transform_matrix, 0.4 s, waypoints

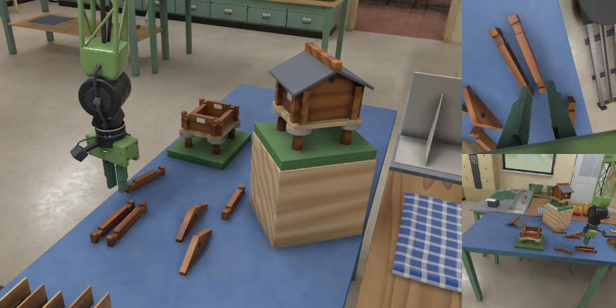R 605 -98 77, 0 0 -100, -84 55 0, 23. Base. Camera 808 -998 676, 5 87 -49, 100 -5 2
matrix: -0.550 -0.835 0.004 0.605 -0.835 0.550 0.004 -0.098 -0.006 -0.002 -1.000 0.077; gripper: 0.023
base: 0.000 0.000 0.000

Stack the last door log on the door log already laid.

matrix: -0.468 -0.884 0.003 0.593 -0.884 0.468 0.004 -0.129 -0.005 -0.001 -1.000 0.041
